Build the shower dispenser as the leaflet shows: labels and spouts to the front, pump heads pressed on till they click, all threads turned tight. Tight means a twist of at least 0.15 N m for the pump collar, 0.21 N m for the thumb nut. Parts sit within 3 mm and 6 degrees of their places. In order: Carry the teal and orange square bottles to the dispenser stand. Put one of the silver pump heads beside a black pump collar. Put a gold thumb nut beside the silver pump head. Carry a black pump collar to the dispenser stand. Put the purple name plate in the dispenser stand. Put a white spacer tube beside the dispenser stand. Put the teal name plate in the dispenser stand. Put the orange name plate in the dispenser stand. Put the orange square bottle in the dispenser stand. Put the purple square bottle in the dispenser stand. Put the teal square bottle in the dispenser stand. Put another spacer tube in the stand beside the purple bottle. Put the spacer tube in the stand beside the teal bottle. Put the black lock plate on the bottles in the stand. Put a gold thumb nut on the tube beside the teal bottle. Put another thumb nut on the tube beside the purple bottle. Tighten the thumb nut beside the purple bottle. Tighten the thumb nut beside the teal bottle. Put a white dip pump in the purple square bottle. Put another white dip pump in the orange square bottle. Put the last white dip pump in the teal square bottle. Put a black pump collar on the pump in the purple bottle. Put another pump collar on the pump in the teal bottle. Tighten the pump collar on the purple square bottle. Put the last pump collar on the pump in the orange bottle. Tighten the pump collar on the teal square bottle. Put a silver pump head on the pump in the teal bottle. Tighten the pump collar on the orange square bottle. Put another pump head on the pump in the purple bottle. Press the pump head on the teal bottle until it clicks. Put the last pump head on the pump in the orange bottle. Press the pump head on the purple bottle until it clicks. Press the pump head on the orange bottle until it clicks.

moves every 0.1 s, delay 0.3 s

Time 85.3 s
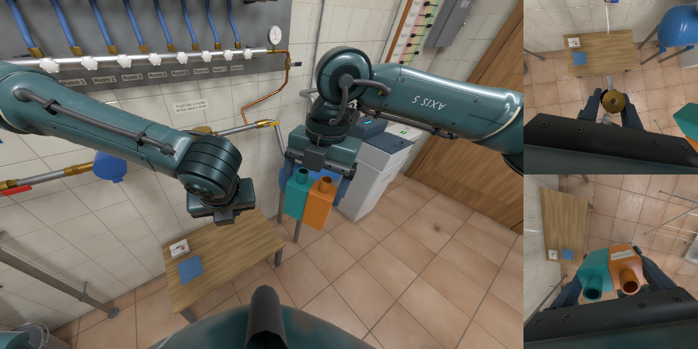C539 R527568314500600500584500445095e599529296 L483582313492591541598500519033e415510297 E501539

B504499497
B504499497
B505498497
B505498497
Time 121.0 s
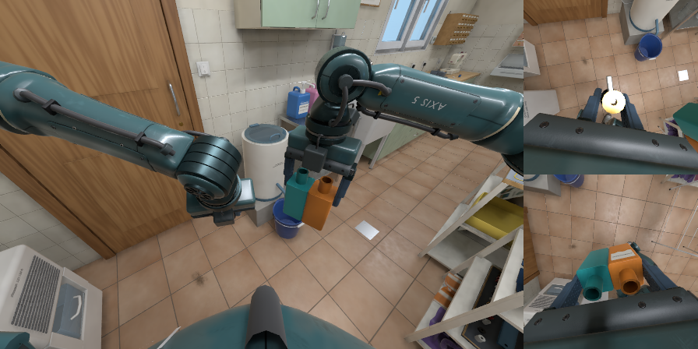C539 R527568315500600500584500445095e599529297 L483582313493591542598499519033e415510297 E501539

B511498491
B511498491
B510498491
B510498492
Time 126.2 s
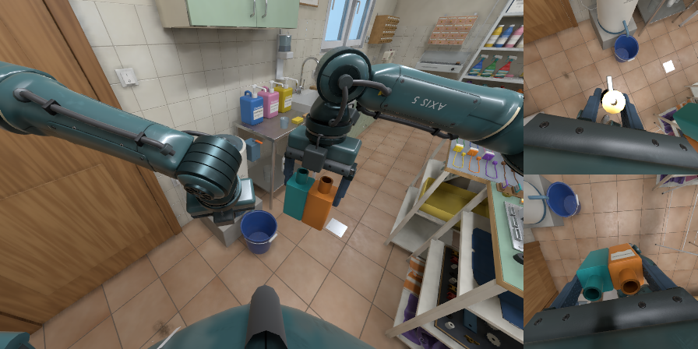C539 R527568315500600500584500445095e599529297 L483582313492591542598500519033e415510297 E501539

B510498492
B510498492
B510498492
B510498492
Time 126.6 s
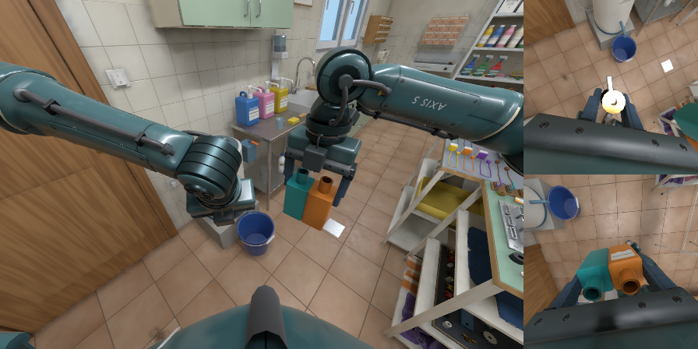C539 R527568315500600500584500445095e599529297 L483582313492591542598500519033e415510297 E501539

B510498492
B510498492
B511498491
B511498491
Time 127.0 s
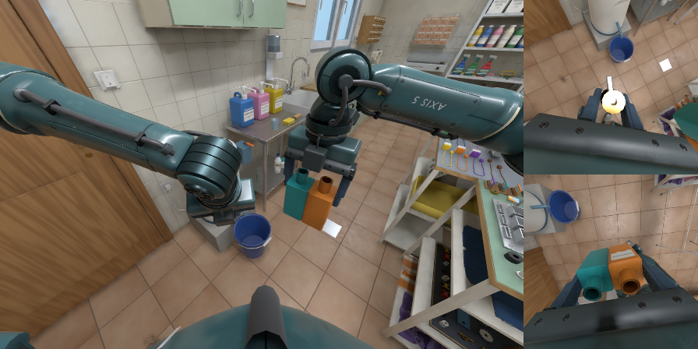C539 R527568315500600500584500445095e599529297 L483582313492591542598500519033e415510297 E501539

B511498492
B511498492
B510498491
B510498491
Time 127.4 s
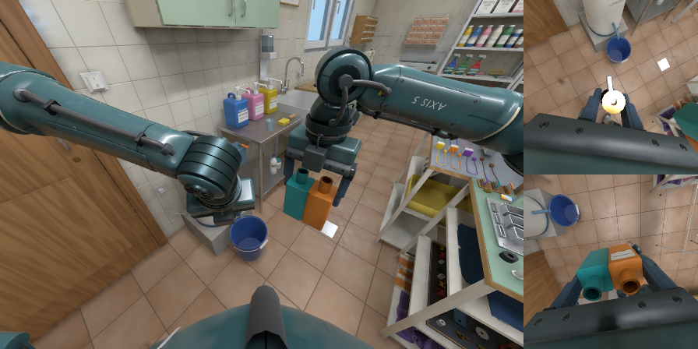C539 R527568315500600500584500445095e599529297 L483582313492591542598500519033e415510297 E501539

B510498492
B511498492
B510498492
B510498492
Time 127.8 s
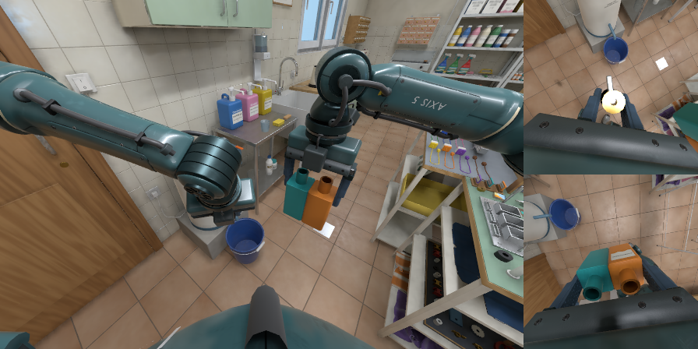C539 R527568315500600500584500445095e598529297 L483582313492591542598500519033e415510297 E501539

B510498492
B510498492
B509498493
B508498493
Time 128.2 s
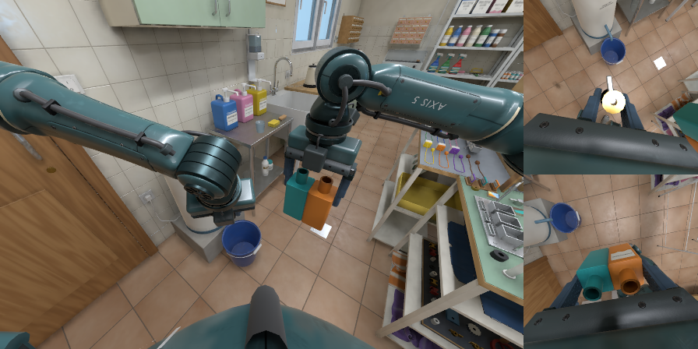C539 R527568315500600500584500445095e599529297 L483582313492591542598500519033e415510297 E501539

B508498494
B508498494
B508499494
B507499494
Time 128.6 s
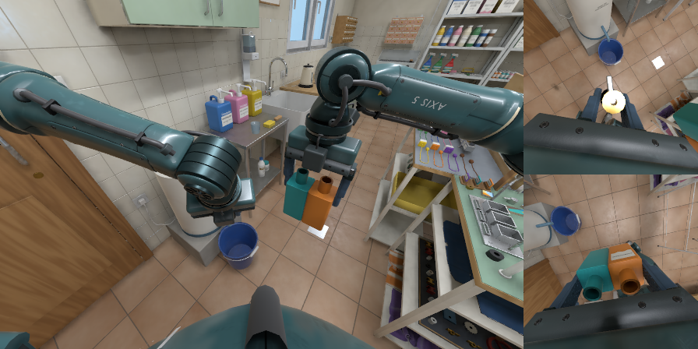C539 R527568315500600500584500445095e599529297 L483582313493591542598500519033e415510297 E501539

B506499495
B506498495
B506499495
B505499496
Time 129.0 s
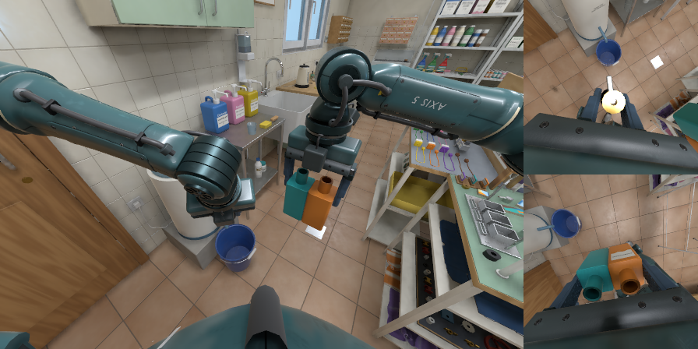C539 R527568315500600500584500445095e599529297 L483582313493591541598499519033e415510297 E501539

B504499497
B504499497
B503500497
B502500498
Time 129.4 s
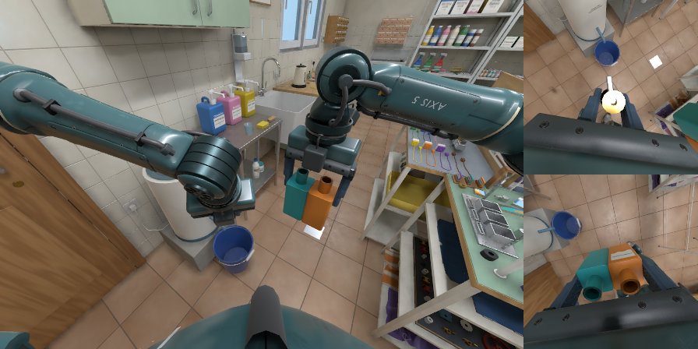C539 R527568315500600500584500445095e599529297 L483582313493591541598500519033e415510297 E501539

B502499499
hold
hold
B503500497
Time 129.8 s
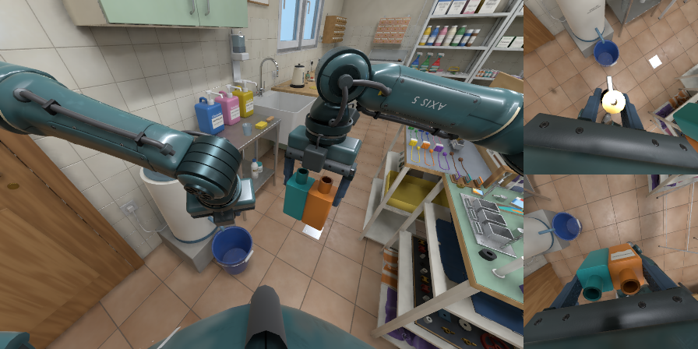C539 R527568315500600500584500445095e599529297 L483582313493591542598499519033e415510297 E501539

B509499492
B514497489
B512497491
hold
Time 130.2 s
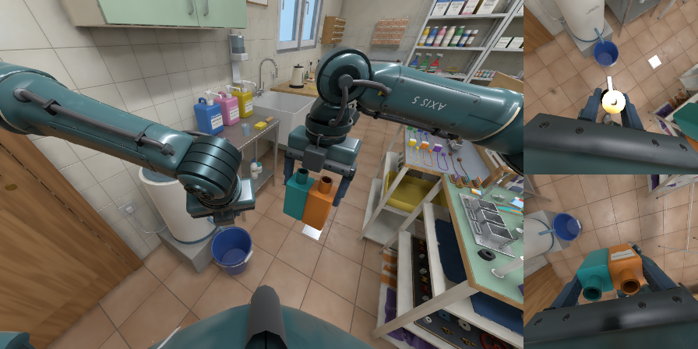C539 R527568315500600500584500445095e599529297 L483582313493591542598499519033e415510298 E501539

hold
B500500500
B501500499
B503500498
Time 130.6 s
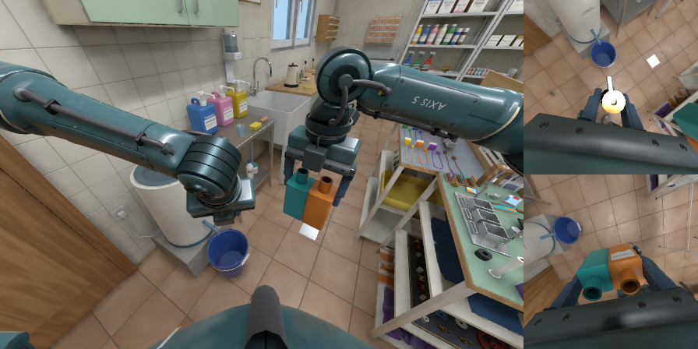C539 R527568315500600500584500445095e599529297 L483582313492591541598500519033e415510297 E501539

B503500497
B504499497
B504499497
B505499496
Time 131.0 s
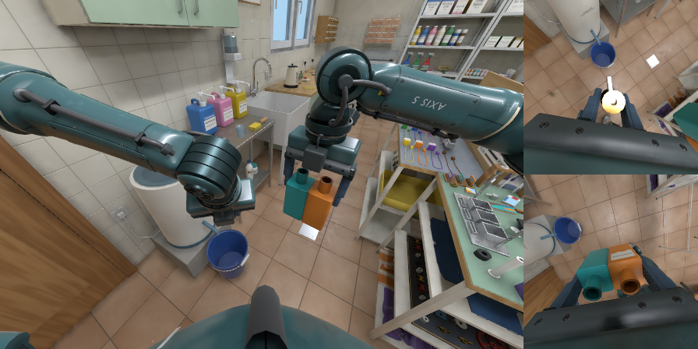C539 R527568315500600500584500445095e599529297 L483582313492591542598500519033e415510297 E501539

B506499495
B506499495
B506499495
B507498495
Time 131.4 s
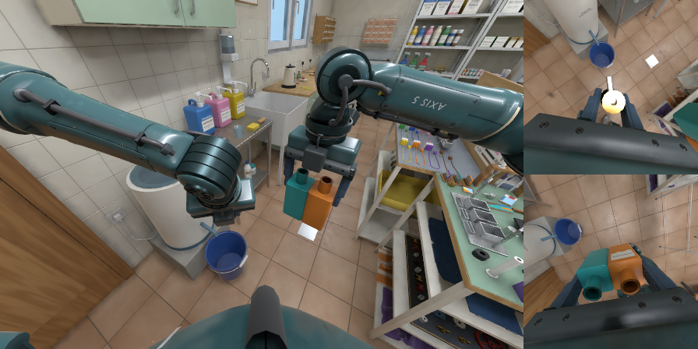C539 R527568315500600500584500445095e599529297 L483582313493591542598499519033e415510297 E501539

B508498494
B508498494
B508499493
B508499493
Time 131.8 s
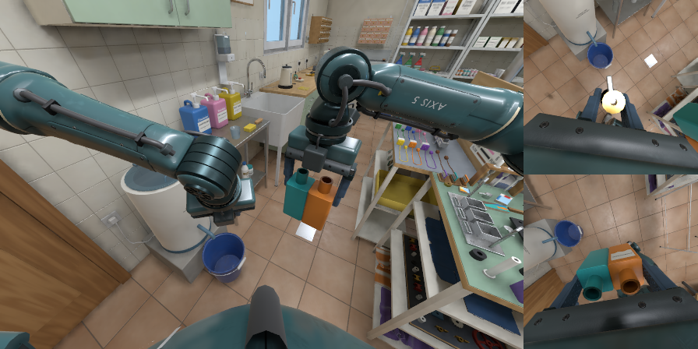C539 R527568315500600500584500445095e599529297 L483582313493591542598499519033e415510297 E501539

B509498493
B510498493
B510498492
B510498492
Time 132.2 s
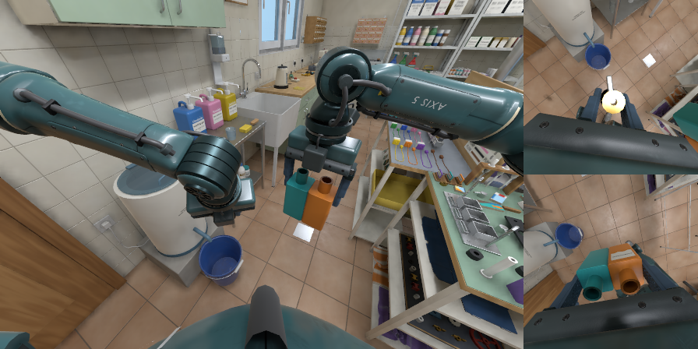C539 R527568315500600500584500445095e599529297 L483582313493591542598499519033e415510297 E501539

B510498492
B510498492
B510498492
B510498491
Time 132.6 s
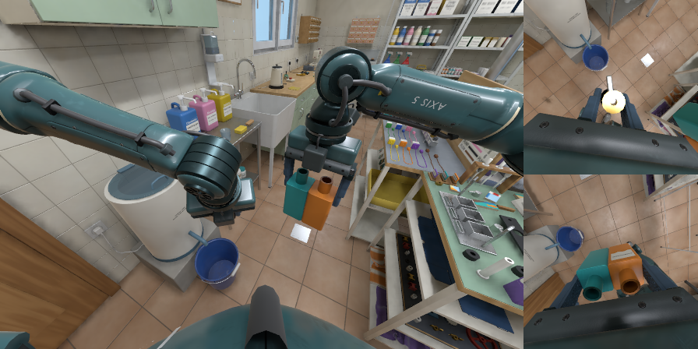C539 R527568315500600500584500445095e599529297 L483582313493591542598499519033e415510297 E501539

B511498491
B511498491
B511497492
B510497492
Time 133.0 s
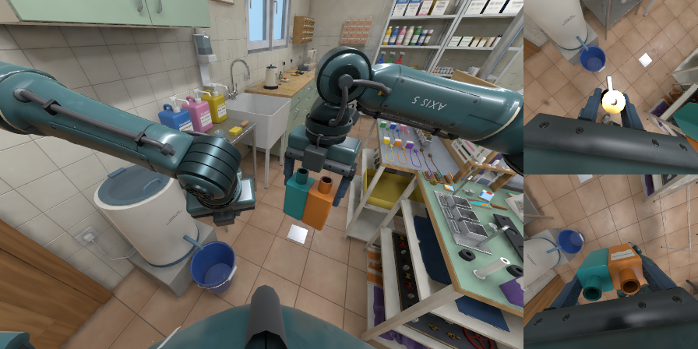C539 R527568315500600500584500445095e599529297 L483582313493591542598499519033e415510297 E501539

B510498492
B511498491
B511498491
B510498492
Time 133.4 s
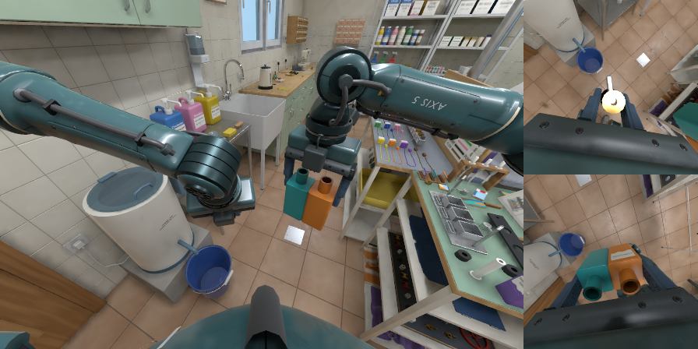C539 R527568315500600500584500445095e598529297 L483582313492591542598500519033e415510297 E501539

B510498492
B510498492
B510498492
B509498493
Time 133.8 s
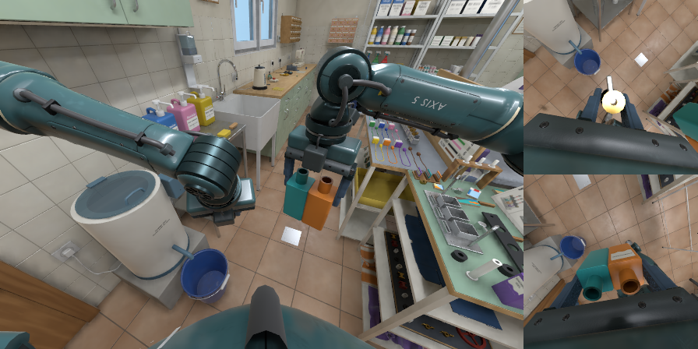C539 R527568315500600500584500445095e599529297 L483582313492591541598500519033e415510297 E501539

B509498493
B508499493
B508499494
B508498494
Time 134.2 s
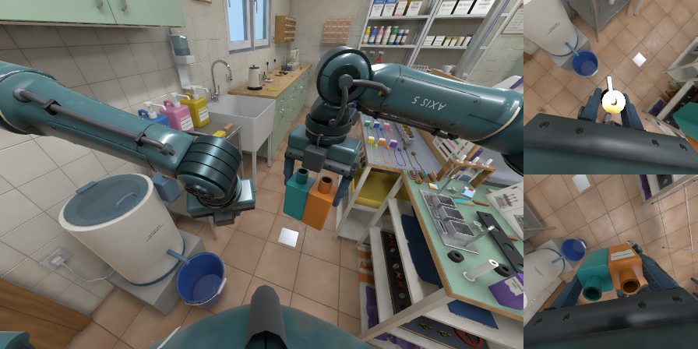C539 R527568315500600500584500445095e599529297 L483582313492591541598500519033e415510297 E501539

B508498494
B507499494
B506499495
B505499496
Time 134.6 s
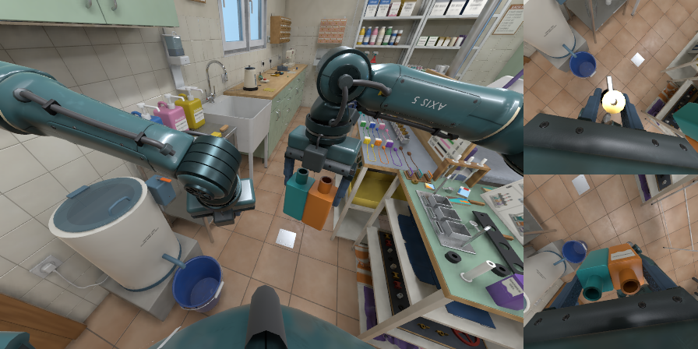C539 R527568315500600500584500445095e599529297 L483582313493591542598499519033e415510297 E501539

B505499496
B505499496
B504499496
B504499497
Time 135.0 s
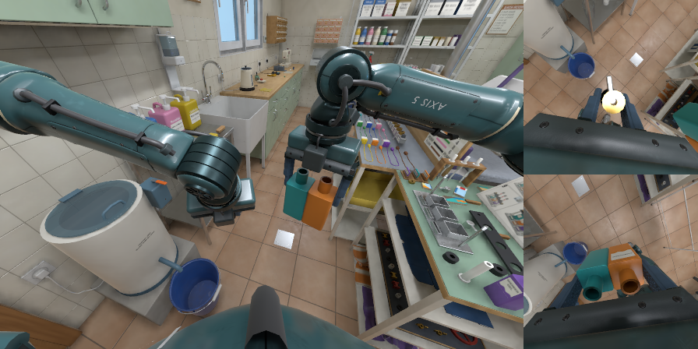C539 R527568315500600500584500445095e599529297 L483582313493591542598499519033e415510297 E501539

hold
B502500498
B502500498
hold
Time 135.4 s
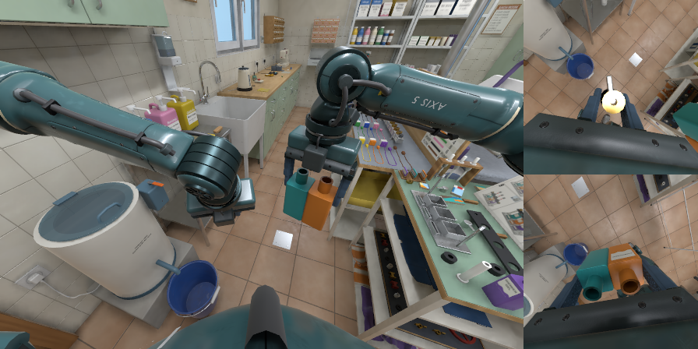C539 R527568315500600500584500445095e599529297 L483582313492591542598500519033e415510297 E501539

hold
B501500500
B502499499
B503499498
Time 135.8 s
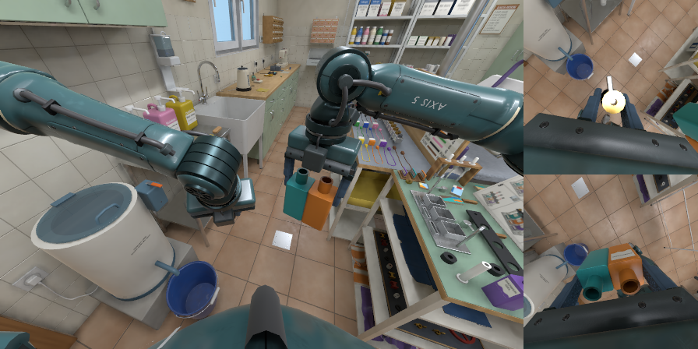C539 R527568315500600500584500445095e599529297 L483582313492591541598500519033e415510297 E501539

B504499496
B505499495
B506499495
B507499495
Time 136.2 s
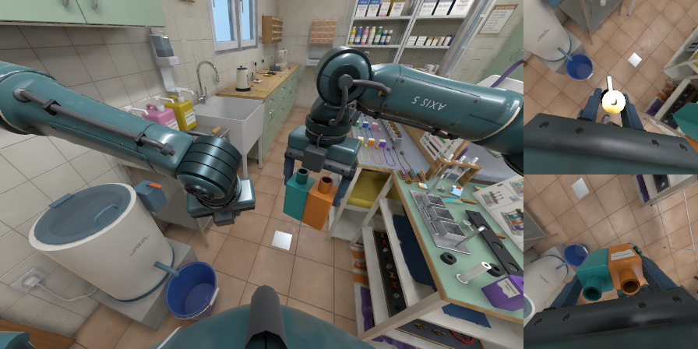C539 R527568315500600500584500445095e599529297 L483582313492591542598500519033e415510297 E501539

B509498494
B509498492
B509498492
B510498492
